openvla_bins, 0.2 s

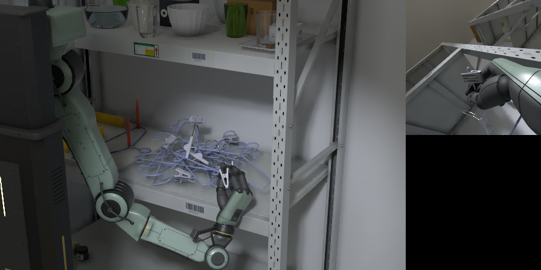R 66 104 1929, -24 -86 45, 76 -46 -46, 0, tips 20 55 147, 31 62 150, 7 58 148, -14 52 67. Base. Camera 901, -1 -94 -35

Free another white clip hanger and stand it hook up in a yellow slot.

124 136 132 123 137 128 0 128 128 128 128 128 128 128 128 128 128 128 128 128 128 128
